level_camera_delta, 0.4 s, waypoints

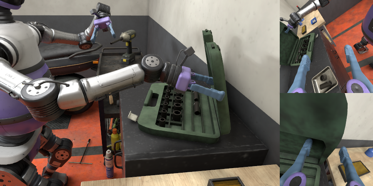R 239 272 551, 96 20 -22, -22 1 -97, 80. L -185 243 1060, 11 55 -83, -97 26 4, 100. Camera 485, 1 47 88, 100 -2 0

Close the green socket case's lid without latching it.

R490503507506521499501 L500500500500500500500
